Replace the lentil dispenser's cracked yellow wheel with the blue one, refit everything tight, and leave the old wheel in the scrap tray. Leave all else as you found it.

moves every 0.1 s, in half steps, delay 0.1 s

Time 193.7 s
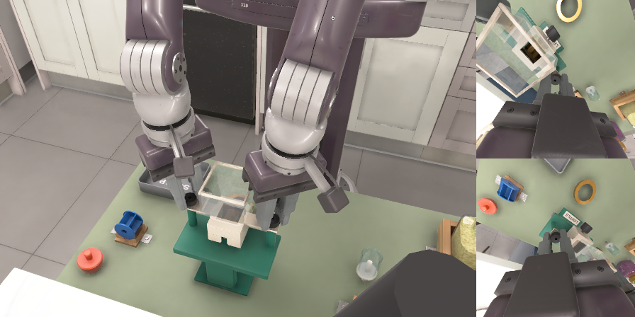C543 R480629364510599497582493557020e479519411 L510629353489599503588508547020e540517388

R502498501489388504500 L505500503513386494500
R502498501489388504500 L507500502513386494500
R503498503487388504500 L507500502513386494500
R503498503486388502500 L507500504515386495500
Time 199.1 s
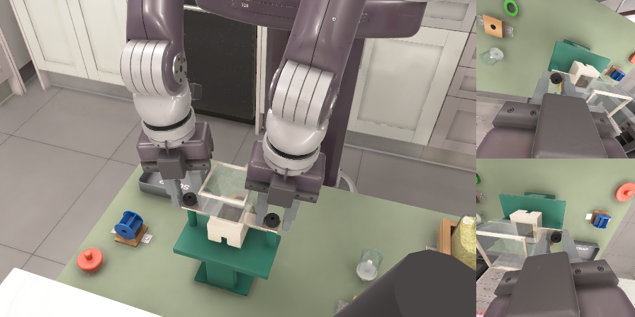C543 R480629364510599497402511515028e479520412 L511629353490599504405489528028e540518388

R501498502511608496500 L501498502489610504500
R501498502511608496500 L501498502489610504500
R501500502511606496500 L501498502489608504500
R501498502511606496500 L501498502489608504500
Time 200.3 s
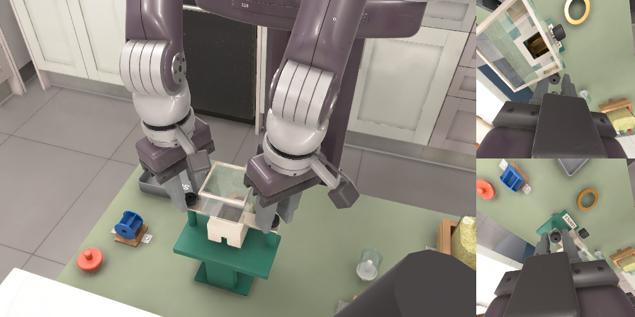C543 R480629364511599497581493558028e479519411 L511629353490599503589508544028e540519389

R501498502510594499500 L501496502490596503500
R501498502508578498500 L501498502492578502500
R501498502504546499500 L501498502496546501500
hold
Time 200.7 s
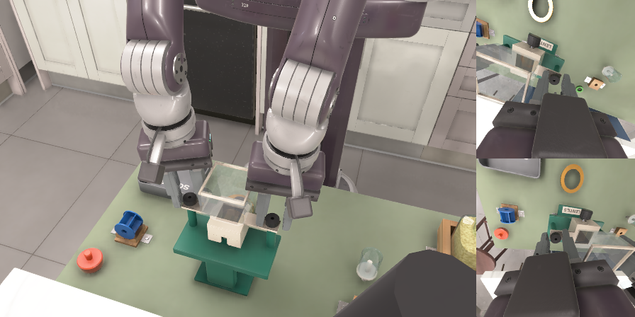C543 R480629364510599497599490499028e479519410 L511629353490599503598510482028e540519390

hold
hold
R501498502500494500485 L501500502500494500485
R501498502498480501500 L501500502502480499500
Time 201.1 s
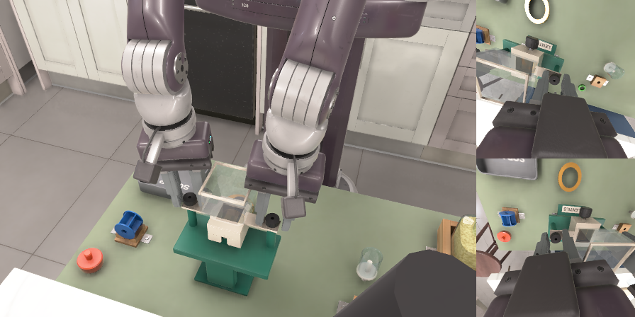C543 R480629364510599497599490497027e479519410 L511629353490599504597510480028e540519389

R502498501494446502500 L502500501506446498500
R502498501490414503500 L502500501508412498500
R502498501490396501500 L504500501510394497500
R502498501490392501490 L504500501511390496490
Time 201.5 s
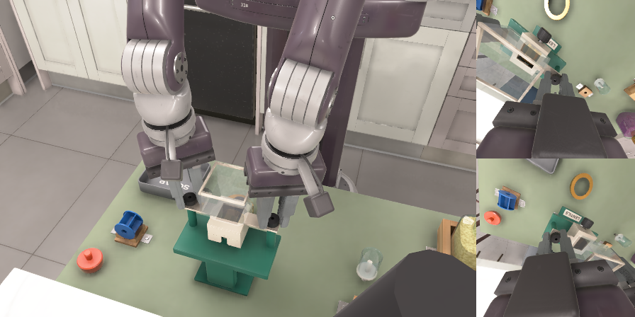C543 R480629364510599496591493541020e479519410 L511629353490599503596509525020e540519389

R502498501489392504500 L504500501511392495500
R502498501489392504500 L505500503511392495500
R502498501489392504500 L505500503511392495500
R503498503489394504500 L505500503513390496500
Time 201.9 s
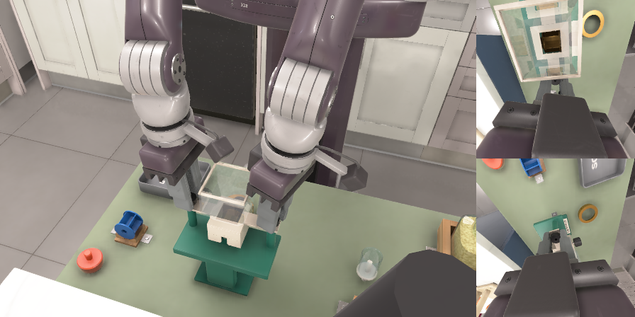C543 R480629364510599498535499594020e479519411 L510629353489599502550503586020e540518390

R503498503487392504500 L507500502513390496500
R503498503487392504500 L507500504513390496500
R503498503489392504500 L507498504515392495500
R503498503488392502500 L506498505515392495500
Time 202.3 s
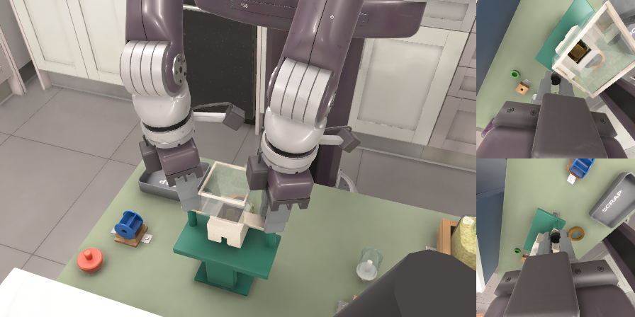C543 R480629363510600498459506591020e479520411 L510629353490599501473496596020e540518389

R503498503486392502500 L506498505515390495500
R503498503486392502500 L506498505516390497500
R503498503487392500500 L506498506514392498500
R503500503489392499500 L506498506514392498500
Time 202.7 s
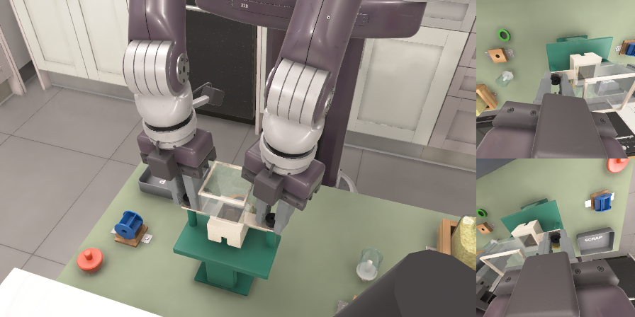C543 R480629363509600497406509534020e480520411 L511629353491600502413491548020e540518389

R503500503487392500500 L506498506514392498500
R503500503487392500500 L504498507514390498500
R501500504488394502500 L504498507512390498500
R501500504490394503500 L504498507511390496500
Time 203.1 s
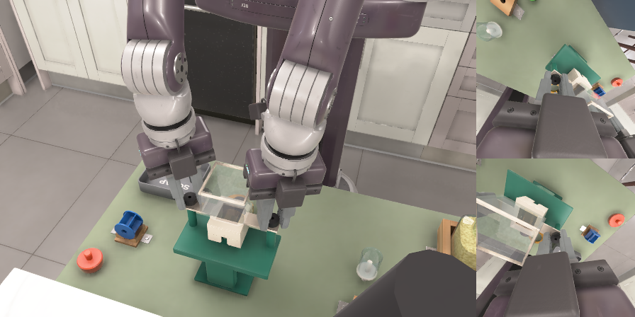C543 R480629363510599497410508457020e480520412 L511629353490599503405492471020e540518389

R501500504489392504500 L504498505513392496500
R501500504489392504500 L504498505513392496500
R501500504489392504500 L504500505513390496500
R501500504489392504500 L504500505513390496500
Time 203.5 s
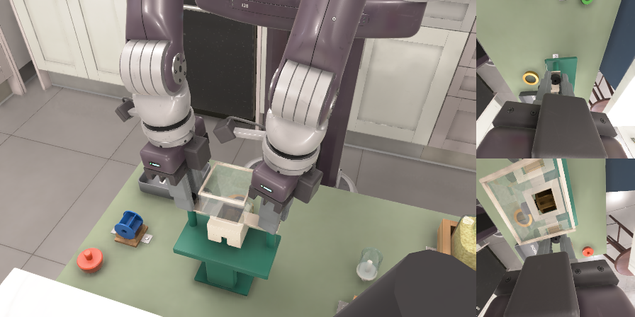C543 R480629364511599497466501406020e479520412 L511629353490599503453498412020e540518389

R501498504487392504500 L504500505513392496500
R501498504487394504500 L502500506513392496500
R501498502487392504500 L501498504513392496500
R501498502486394502500 L503498503513394496500
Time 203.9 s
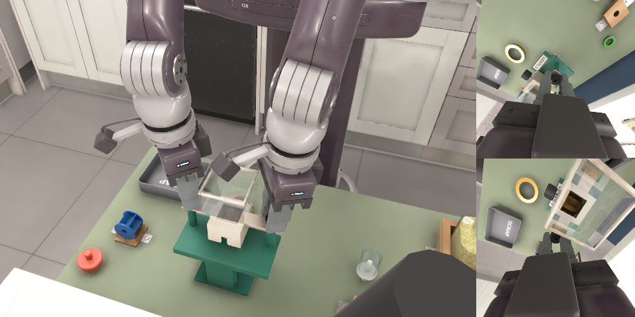C543 R480629364510599498542494410020e479521412 L511629353490599502530505405020e540517389

R501498502486406502500 L503498503514404498500
R501498502487422500500 L503498503512422498500
R501498502491454499500 L503498503508454500500
L503498503504482501500
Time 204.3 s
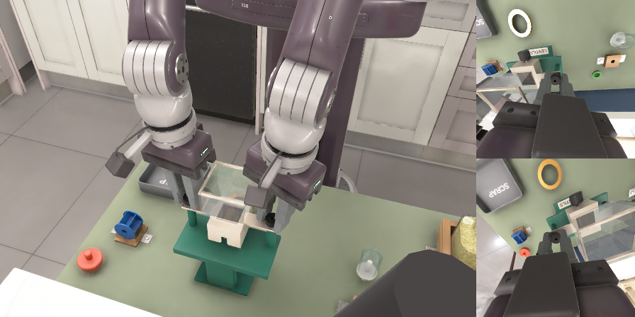C543 R480629364509600498588491453020e480521413 L511629353491600503581509441020e539517389

R501498502498498499500
hold
hold
L501498502500500500500
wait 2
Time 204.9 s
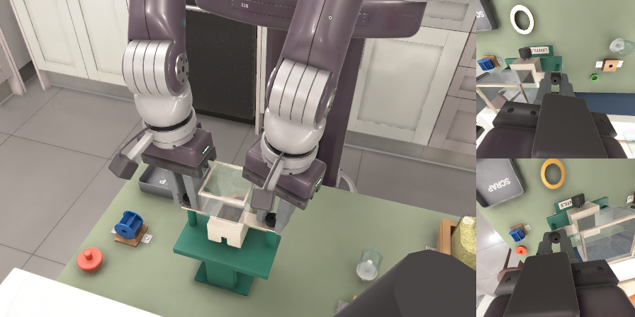C543 R480629364509600497589491456020e480521413 L511629353491600503583509445020e539518389

hold
L501498502500500500500
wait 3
R502498501499500496510 L501498502500502500510
R502498501499506496508 L501498502501508502508
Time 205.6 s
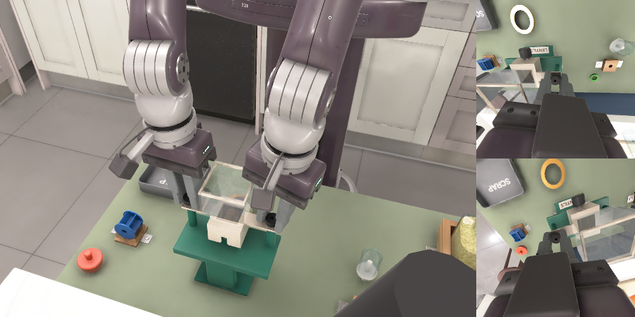C543 R480629364509600497589491455020e480521413 L511629353491600503583509445020e539518389

R501498502499520498500 L502498501499520502500
R501498502504554499500 L502498501497554503500
R501498502508586498500 L501498502493588504500
R500498500510604497500 L501498502491604505500
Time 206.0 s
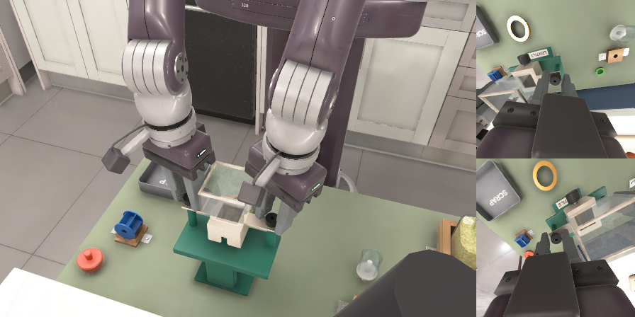C543 R480629364510599497574491433028e480521413 L511629353490599504564509424028e540518388

R500498500510608497500 L501498502489608504500
R501498502511608496500 L501500502489608504500
R501498502511606496500 L501500502489608505500
R501498502511606496500 L501498502489608505500
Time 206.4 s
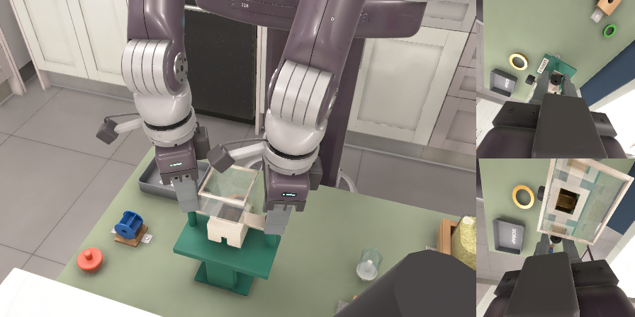C543 R480629364510599497505496400028e479521412 L511629353490599504492503400028e540518389

R501498502510608497500 L502498501489608504500
R501498502510608497500 L502498501489610504500
R501498502511608496500 L501498502490610503500
R501500502511608496500 L501498502490608503500
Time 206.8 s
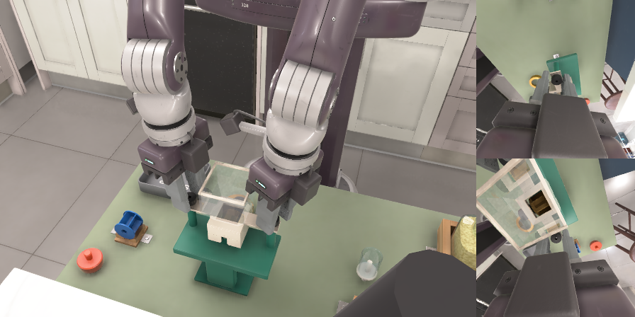C543 R480629364510599496433504426028e479520412 L511629353490599504423495437028e540518389

R501498502511608496500 L501498502489608505500
R502498501511606496500 L501498502489608505500
R502498501511606496500 L501498502489608504500
R501498502510608497500 L500498500489608504500
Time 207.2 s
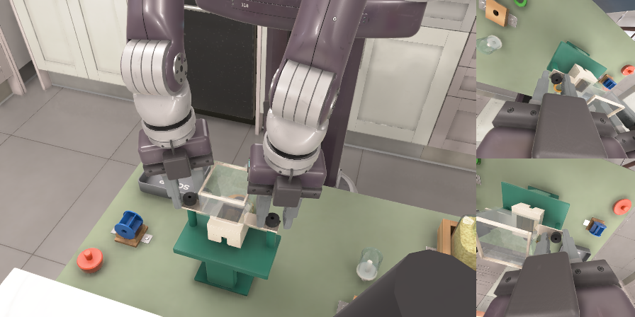C543 R480629364510599497401510496028e479520412 L511629353490599504401490511028e540518389

R501498502510608497500 L501498502490608503500
R501498502511608496500 L501498502490608503500
R501498502511608496500 L501498502489608504500
R501498502511608496500 L501498502489608504500
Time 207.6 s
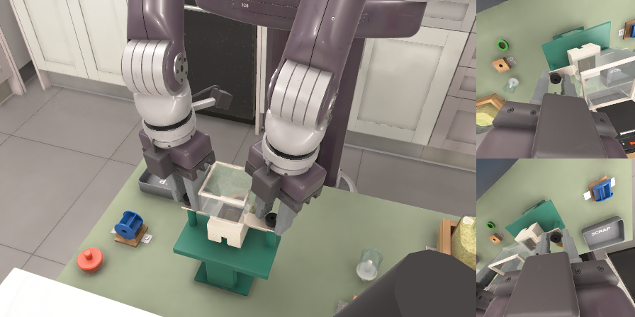C543 R480629364510599497428509568028e479520411 L511629353490599504439491578028e540519389

R501498502510606497500 L501498502489608504500
R501498502510606497500 L501498502489608504500
R501498502510608497500 L501498502489608505500
R501498502511608496500 L501498502491608505500
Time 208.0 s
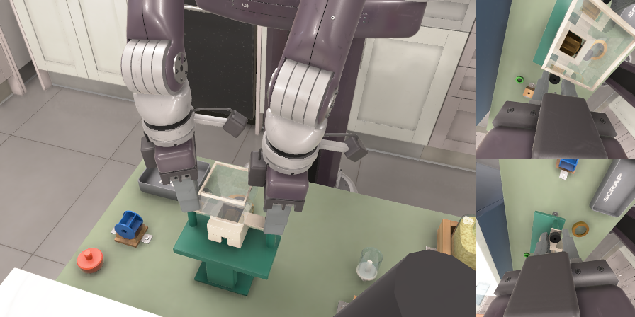C543 R480629364510599497497504600028e479519411 L511629353490599503513498599028e540519390

R501498502511608496500 L502498501489608504500
R500498500511608496500 L500498500489608504500
R501500502510608497500 L501498502489608504500
R501498502510608497500 L501500502489610504500
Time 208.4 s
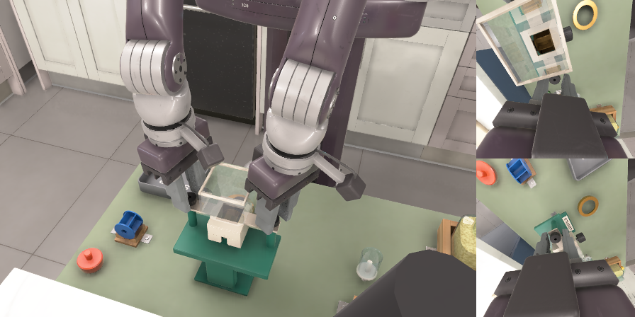C543 R480629364511599497569495572028e479519410 L511629353490599504579506560028e541519390

R501498502510604497500 L501498502489606504500
R501498502510594497500 L501498502490596503500
R501498502510578497500 L501498502493578504500
R501498502506546498500 L501498502497546503500
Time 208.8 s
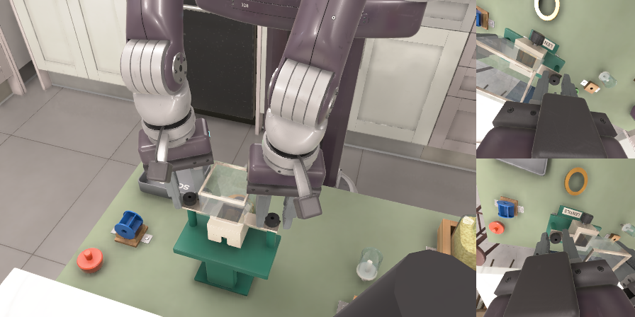C543 R480629364511599496599490508028e479519410 L511629353490599504599510491028e541520390

L501498502498516501500
hold
hold
R500498500499494502485 L500498500500494500485
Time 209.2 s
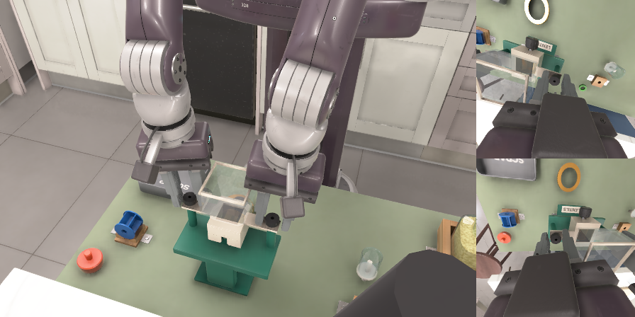C543 R480629364511599497599489495028e479519410 L511629353490599504597511478028e541520390

R500498500498480501500 L500498500502480499500
R502498501494446502500 L502498501506446498500
R502498501490414503500 L502498501508412498500
R502498501488396502500 L504498501510394497500
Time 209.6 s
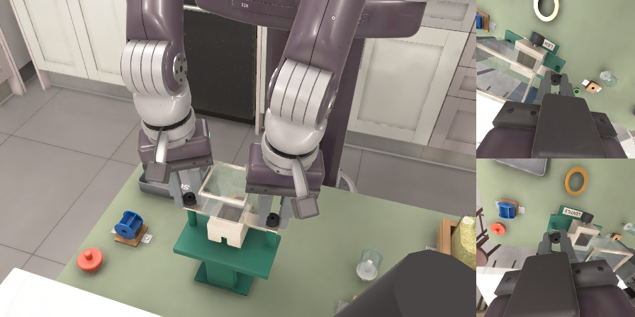C543 R480629364510599497597491522020e479519410 L511629353490599504599510505020e541520390

R502498501488392502500 L504498501511390496490
R502498501489392504490 L504498501513390496500
R502498501489394504500 L504498501511390495500
R502498501489394504500 L506498500511390495500
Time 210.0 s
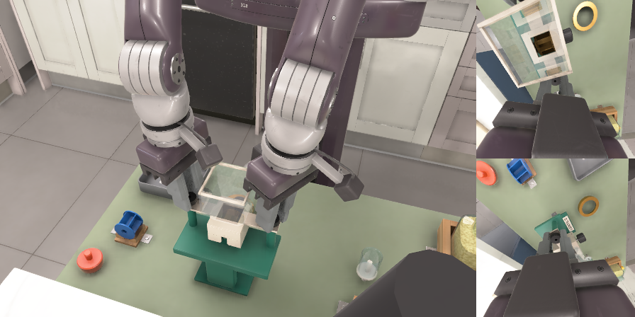C543 R480629364511599497554497584020e479519410 L510629353489599503567505574019e541519390

R503496503487392504500 L507498502513390494500
R503496503487392504500 L507498502513390494500
R503496503487392504500 L507498502513390494500
R503496503486392502500 L507498502513392496500
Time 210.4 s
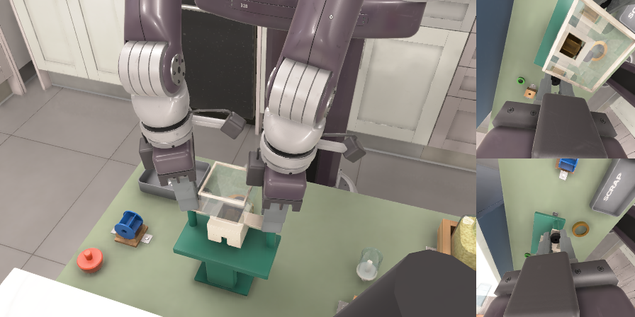C543 R480629364511599498479505598020e479519411 L510629353490599502494497600019e540519390

R503496503486392502500 L507498504513392496500
R503498503486392502500 L507498504515390495500
R504498505487392500500 L507498504516390497500
R504498505487392500500 L506498505514390498500
